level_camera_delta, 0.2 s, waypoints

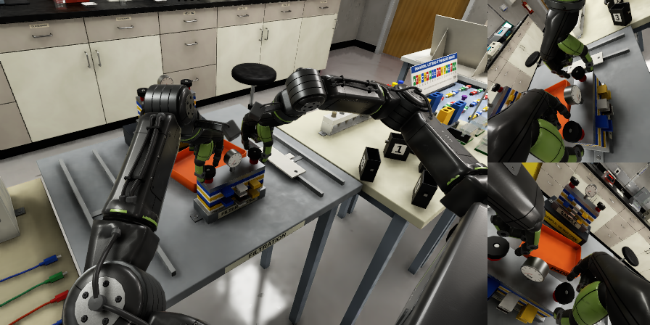R 56 431 631, 0 100 0, -61 0 79, 31, tips 15 15 124, 15 78 125, 7 44 74, -10 40 66, -22 40 59. L -48 429 549, 0 100 1, -39 0 -92, 31, tips 15 -15 124, 15 -78 126, 6 -44 74, -10 -40 66, -21 -39 60. Camera 564, 4 59 80, 100 -7 0

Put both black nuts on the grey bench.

R500500500500500500498t500505500i500494500m500500499r500500500l500500500 L500500500500500500498t500495500i500506500m500500499r500500500l500500500
